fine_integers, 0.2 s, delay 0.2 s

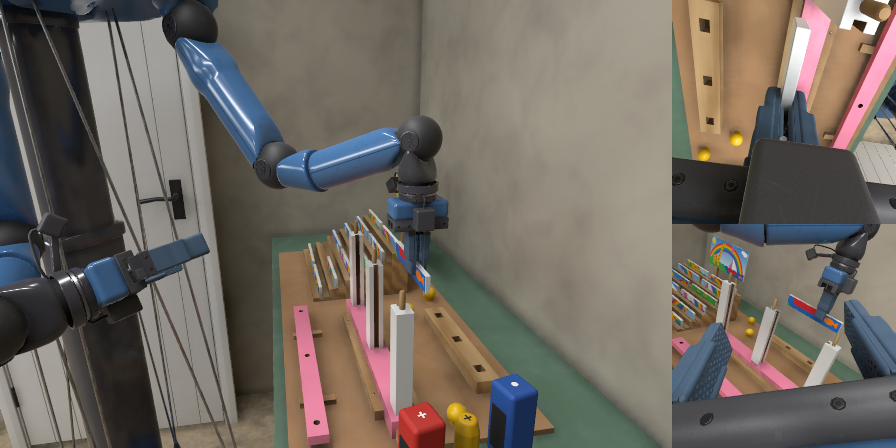R 403 -135 374, 21 98 7, 85 -22 48, 94. L 620 182 281, 0 0 -100, -77 -63 0, 8. Base. Camera 873 -495 581, -50 81 -29, 86 52 -3
40298,-13548,37416,-10797,-14464,-17589,9393,62004,18188,28146,28381,-13456,29,785,0,0,0

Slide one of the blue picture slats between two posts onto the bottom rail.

40258,-13503,37438,-10794,-14472,-17589,9393,61626,17613,28058,28376,-13455,61,1,5,2,0
